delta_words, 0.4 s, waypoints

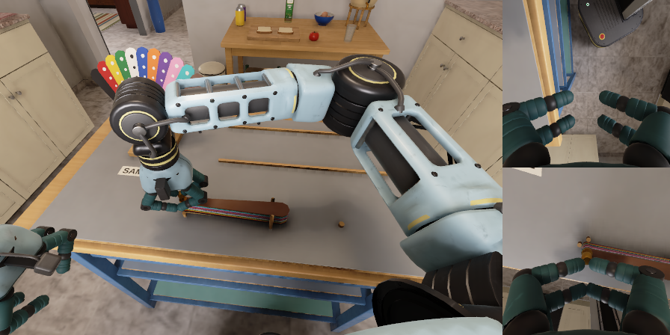R -143 392 256, 0 100 0, 99 0 15, 4, tips 19 -9 109, 19 11 109, -19 6 108, -19 -6 108. L -303 372 99, 0 100 0, -11 0 -99, 28, tips 19 22 109, 19 -22 108, -19 -22 109, -19 23 109. Head -24 48. Camera 459, 0 74 67, 100 0 0

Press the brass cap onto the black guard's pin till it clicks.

R down 8 tipaway 0 close 4t500503498i500494496m500498498r500502498 L right 1 tipaway 0 close 1t500501500i500500500m500500500r500499500
